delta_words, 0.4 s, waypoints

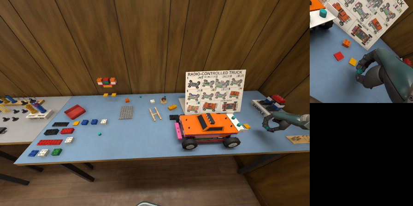R 616 480 326, -1 100 4, -15 -4 99, 8, tips 15 36 123, 24 59 125, 7 59 125, -10 42 56, -22 42 51. Base. Camera 1395, 0 67 74, 100 0 0

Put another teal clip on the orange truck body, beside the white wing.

R left 93 up 63 near 4 tipaway 1 cw 2 tipleft 1 close 8t501509497i499495498m500495498r500501499l501499501 B500500500
